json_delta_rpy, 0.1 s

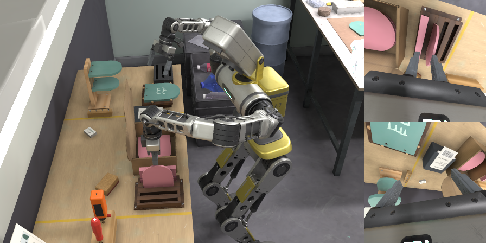R 306 -375 238, 43 17 -88, -37 93 0, 110. L 470 136 169, 0 -1 -100, 28 96 -1, 26. Base. Camera 699 1245 1277, -23 -74 -64, -94 33 -4

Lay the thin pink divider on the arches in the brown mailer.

{"left": {"position": {"x": 0.5, "y": 4.8, "z": 1.2}}}
